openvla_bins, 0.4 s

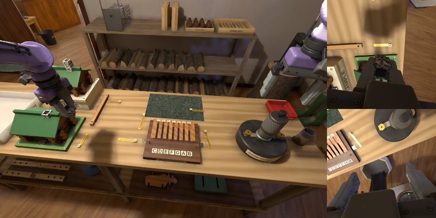R 341 -40 423, 0 69 73, 95 23 -22, 94. L -363 4 572, 1 69 72, -33 68 -65, 29. Base. Camera 1489, 0 -69 -73

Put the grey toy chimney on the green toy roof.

128 128 128 128 128 128 255 56 113 143 129 106 106 56 128 128 128
